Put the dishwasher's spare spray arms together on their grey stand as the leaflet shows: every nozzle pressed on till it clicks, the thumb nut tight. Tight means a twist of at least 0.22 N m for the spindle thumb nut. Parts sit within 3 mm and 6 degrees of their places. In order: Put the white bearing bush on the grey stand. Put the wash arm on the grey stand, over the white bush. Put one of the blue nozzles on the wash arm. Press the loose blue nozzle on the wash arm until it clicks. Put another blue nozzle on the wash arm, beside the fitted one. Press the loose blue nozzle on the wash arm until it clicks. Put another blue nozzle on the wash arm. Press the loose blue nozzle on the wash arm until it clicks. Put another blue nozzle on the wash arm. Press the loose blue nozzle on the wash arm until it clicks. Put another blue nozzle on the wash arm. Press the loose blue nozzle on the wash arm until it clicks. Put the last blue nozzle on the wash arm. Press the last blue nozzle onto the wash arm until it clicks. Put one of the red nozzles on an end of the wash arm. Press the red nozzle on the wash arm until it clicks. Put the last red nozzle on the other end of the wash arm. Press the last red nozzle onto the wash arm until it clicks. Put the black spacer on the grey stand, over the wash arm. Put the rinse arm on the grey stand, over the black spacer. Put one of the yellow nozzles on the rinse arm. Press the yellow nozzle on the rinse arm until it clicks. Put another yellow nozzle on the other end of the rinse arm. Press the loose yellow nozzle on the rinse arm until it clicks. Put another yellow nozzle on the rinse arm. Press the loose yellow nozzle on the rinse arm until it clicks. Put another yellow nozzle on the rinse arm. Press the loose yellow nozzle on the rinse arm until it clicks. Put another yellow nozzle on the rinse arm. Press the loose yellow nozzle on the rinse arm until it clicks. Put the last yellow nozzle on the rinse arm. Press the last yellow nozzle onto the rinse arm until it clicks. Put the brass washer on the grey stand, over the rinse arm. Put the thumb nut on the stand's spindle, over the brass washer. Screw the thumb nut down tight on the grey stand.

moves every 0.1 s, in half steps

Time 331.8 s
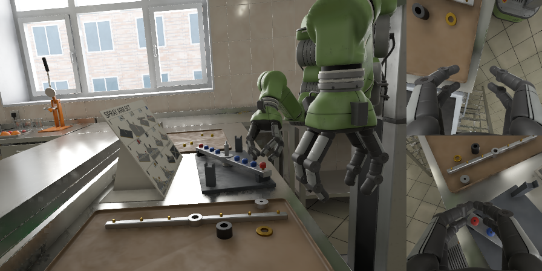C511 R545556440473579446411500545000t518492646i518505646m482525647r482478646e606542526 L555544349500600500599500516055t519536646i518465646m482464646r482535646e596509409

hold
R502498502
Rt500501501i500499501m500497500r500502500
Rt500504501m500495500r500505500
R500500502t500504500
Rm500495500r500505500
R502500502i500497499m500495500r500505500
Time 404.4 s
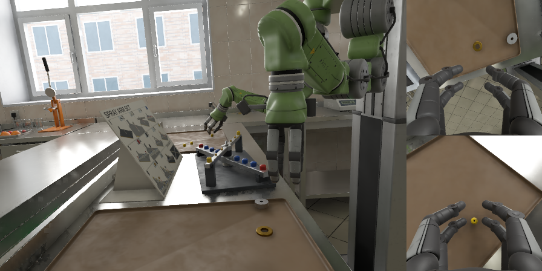C511 R511571631454580539565500576028t518477646i518522647m482522647r482477646e603535565 L542545370500600500539500592041t519528646i518471646m482471646r482529646e594506422

R502518500t500505500i500494499m500494499r500505500
R502510500t500505500i500494500m500494500
R502506500t500505500i500495500r500505500
Rt500505500i500496500m500496500r500505500
Rt500505500i500495500m500495500
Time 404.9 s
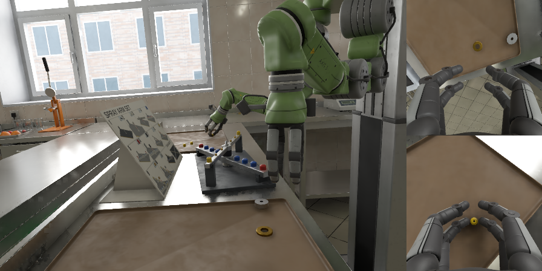C511 R511574631454580540565500576014t518485646i518514647m482515647r482484646e604536564 L542545370500600500539500592041t519528646i518471646m482471646r482529646e594506422

Rt500505500i500495500m500495500r500505500
Rt500505500i500495500m500498500r500505500
Rt500505500i500495500m500500499r500500499
Rt500505500i500495500m500500499r500500499
Rt500505500i500495500
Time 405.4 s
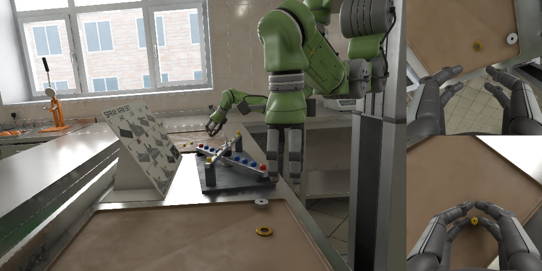C511 R511574631454580539565500576000t518492647i518508647m482514646r482485646e604536565 L542545370500600500539500592041t519528646i518471646m482471646r482529646e594506422

Rt500501499i500497498m500495499r500505499
Rt500504497i500492496m500489497r500511497
Rt500501498i500496497m500494498r500507498
R502486496
R501462490
R500440470
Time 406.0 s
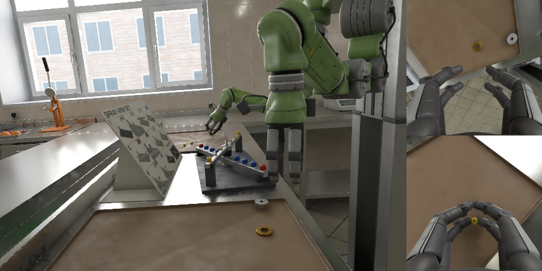C511 R511572630454580539565500576000t518493646i518506646m482514646r482486646e604535564 L542545371500600500539500592041t519528646i518471646m482471646r482529646e594506422

R499434440
R495436418
R493442406
R492450400
R492456398
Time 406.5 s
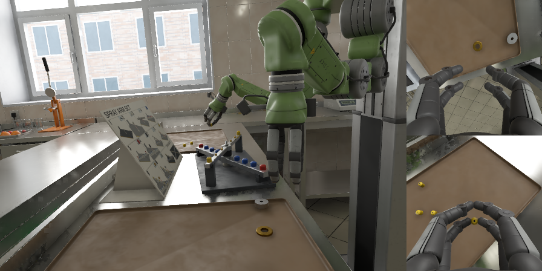C511 R510555608454579540565500576000t518493646i518506646m482514646r482486646e606533558 L542545370500600500539500592041t519528646i518471646m482471646r482529646e594506422

R492460396
R494464396
R498468394
R498468394
R500470392
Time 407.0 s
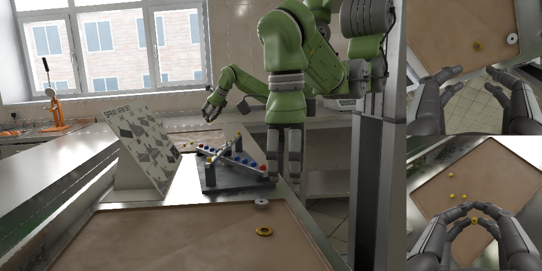C511 R508545579454579540565500576000t518493646i518506646m482514646r482486646e606530551 L542545370500600500539500592041t519528646i518471646m482471646r482529646e594506422

R502474392
R504476392498498500500
R506480391
R512482391
R516486391
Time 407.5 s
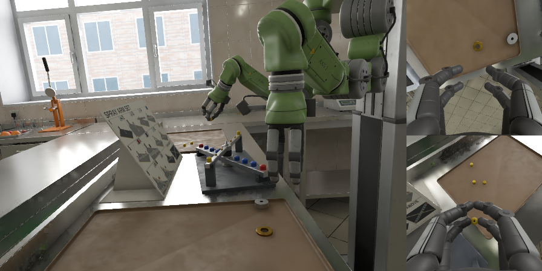C511 R509539549453579539565500576000t518493646i518506646m482514646r482486646e603527543 L542545370500600500539500592041t519528646i518471646m482471646r482529646e594506422

R522490393
R528494394
R540504400
R553512407
R566520422500498498500
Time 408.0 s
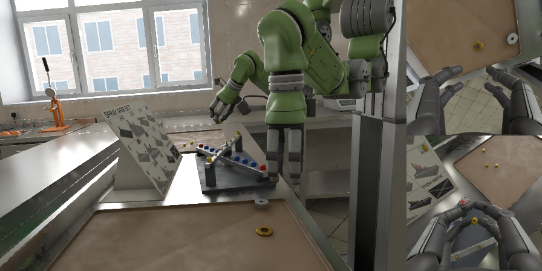C511 R518539520453579539565500576000t518493646i518506646m482514646r482486646e604524535 L542545370500600500539500592041t519528646i518471646m482471646r482529646e594506422

R575530442
R574534466
R565532486
R544522497
R518510503
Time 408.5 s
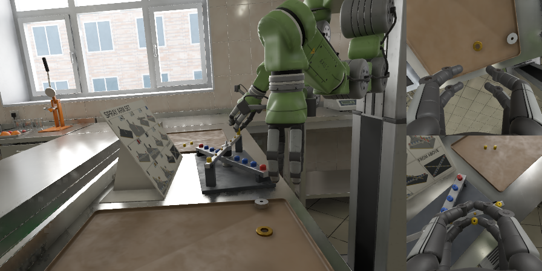C511 R535546511453579539564500577000t518493646i518506646m482514646r482486646e614527538 L542545370500600500539500592041t519528646i518471646m482471646r482529646e594506422

R504504502
hold
hold
R502498504
hold
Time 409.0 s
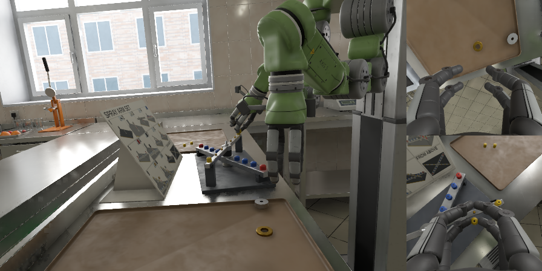C511 R536547511454580539564500577000t518493646i518506646m482514646r482486646e614527538 L542545370500600500539500592041t519528646i518471646m482471646r482529646e594506422

R496500508
R485504515
R479508517
R483510515
R491510511500500502500
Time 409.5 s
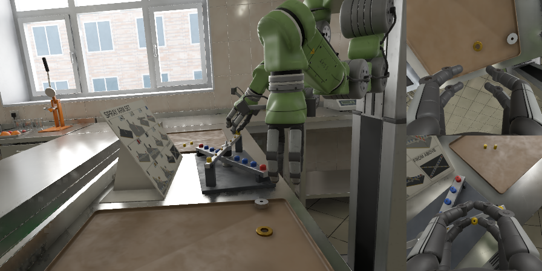C511 R532549514454580539564499577000t518493646i518506646m482514646r482486646e613528538 L542545370500600500539500592041t519528646i518471646m482471646r482529646e594506422

R498510506
R502508504
R502508502
R502506502
hold
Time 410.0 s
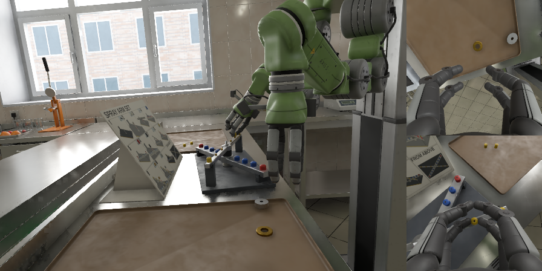C511 R531551514453579539564500577000t518493646i518506646m482513646r482486646e613529539 L542545370500600500539500592041t519528646i518471646m482471646r482529646e594506422

hold
hold
Rm500503499r500497499
hold
hold
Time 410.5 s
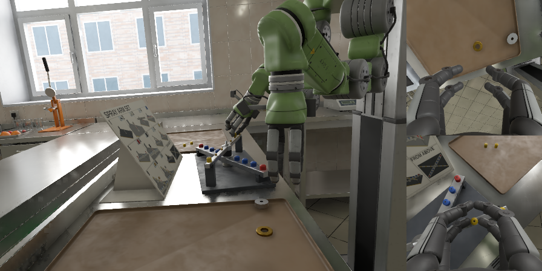C511 R531551514454580539564500577000t518493646i518506646m482515645r482485646e613529539 L542545370500600500539500592041t519528646i518471646m482471646r482529646e594506422

R502500502m500504500r500496500
Rm500505501r500495501
hold
hold
hold
hold
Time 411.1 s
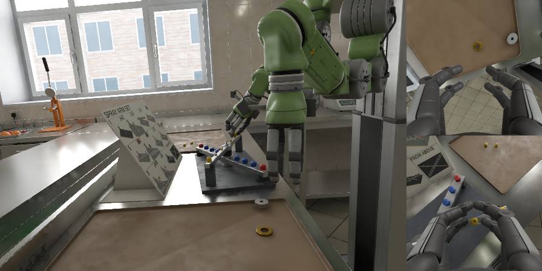C511 R531552514453579539564500577000t518493646i518506646m482520646r482480646e613529539 L542545370500600500539500592041t519528646i518471646m482471646r482529646e594506422

R502478502
R502460502
R502472502
hold
R502498502
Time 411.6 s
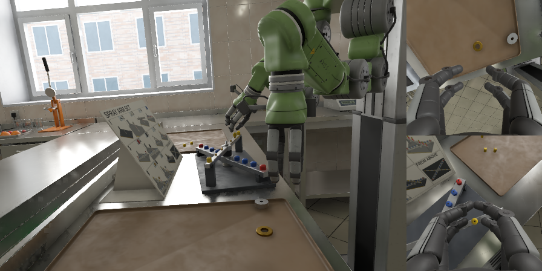C511 R531546514453579539564500577000t518493646i518506646m482520646r482479646e613527538 L542545370500600500539500592041t519528646i518471646m482471646r482529646e594506422

hold
Rt500501501i500499501m500498500r500502500
Rt500503501i500498501m500496500r500504500
hold
R502500502m500496501r500504501
R502502502m500496500r500504500
R502502502m500496500r500505500
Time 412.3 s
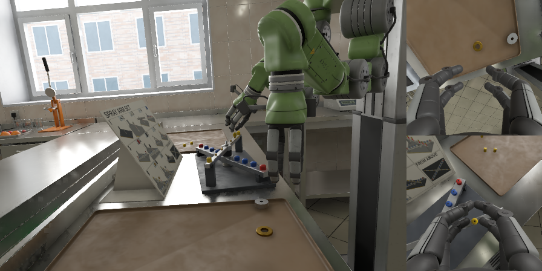C511 R531546514453579539564500577000t518494647i518507648m482516647r482484647e613527538 L542545370500600500539500592041t519528646i518471646m482471646r482529646e594506422

R502502502m500495500r500506500
R502502502m500495500r500505500
R502502502m500495500r500505500
R502508502m500495500r500505500
R502512500m500495500r500505500
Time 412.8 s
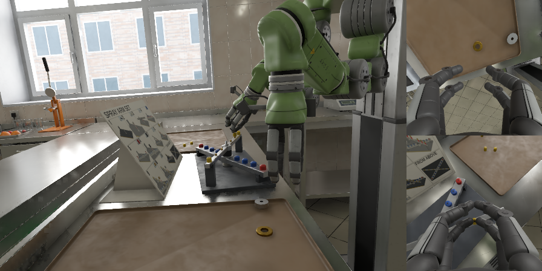C511 R531548514453579539564500577000t518494647i518507648m482509647r482491647e613528538 L542545370500600500539500592041t519528646i518471646m482471646r482529646e594506422

R504514500m500495500r500505500
R504516502t500505498i500493497m500495498r500505498
R502520502i500492497m500495497r500505497
R502522502
R502524504t500505498
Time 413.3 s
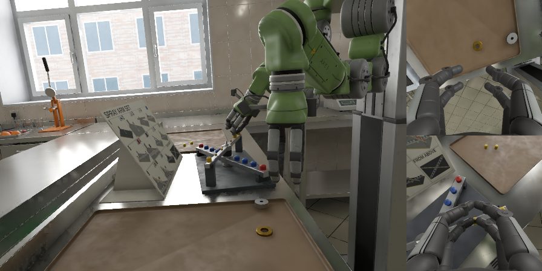C511 R531550514453579539564500577000t518494647i518506647m482510647r482492646e613529538 L542545370500600500539500592041t519528646i518471646m482471646r482529646e594506422

R502522502i500493497m500494498
hold
Rt500504498i500494497
hold
hold
R504498502t500501498i500497498m500495499r500503499
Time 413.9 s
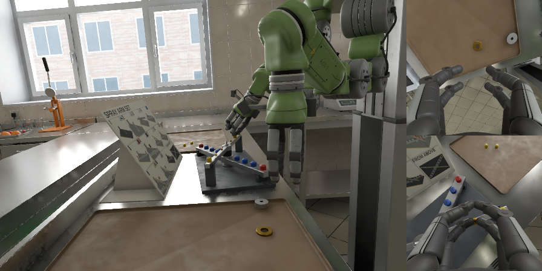C511 R531551514453579539564500577000t518494647i518506647m482510646r482492646e613529538 L542545370500600500539500592041t519528646i518471646m482471646r482529646e594506422

R502478504t500492499i500507499m500504500r500494500
R500456508t500481500i500518500m500514500r500485500
R497440516t500479500i500521500m500518500r500481501
R482440539t500485500
R464448562500498500500
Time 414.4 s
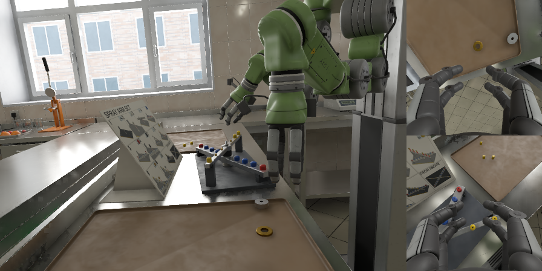C511 R528538520453580539564500577037t518473646i518526647m482525646r482475647e611524538 L542545370500600500539500592041t519528646i518471646m482471646r482529646e594506422

R448468577500496500500
R439488582500496500500i500501500
R435504582500496500500t500501500
R433514580500496502500i500499500
R434520578500496502500
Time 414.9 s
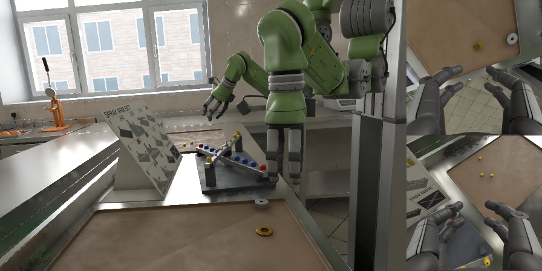C511 R510538541453580537561500579039t518473646i518527647m482527646r482473647e604525541 L542545370500600500539500592041t519528646i518471646m482471646r482529646e594506422

R434524576500496502500
R432530576500496502500
R432534574500494504500
R432536572
R434536572500496502500
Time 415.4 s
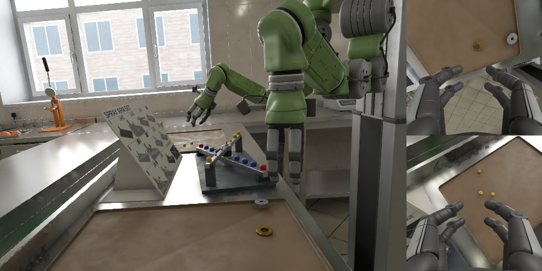C511 R491547561451580535558500581038t518473646i518527647m482527646r482473647e593527546 L542545370500600500539500592041t519528646i518471646m482471646r482529646e594506422

R432538570500496502500
R432540568500496502500
R432540568500496502500
R432540568500496502500
R432542566500496504500
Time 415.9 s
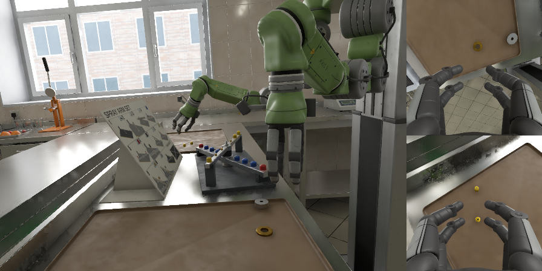C511 R471558580451580534555499583038t518473646i518527647m482527646r482473647e579524553 L542545370500600500539500592041t519528646i518471646m482471646r482529646e594506422

R429542562498496504500
R431542558498496502500
R437538552500496502500
R446530541
R460520528
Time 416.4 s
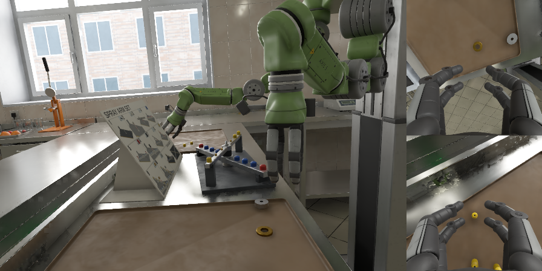C511 R454568594449580532553500584038t518473646i518527647m482527646r482473647e563515561 L542545371500600500539500592041t519528646i518471646m482471646r482529646e594506422

R479510513
hold
hold
hold
hold
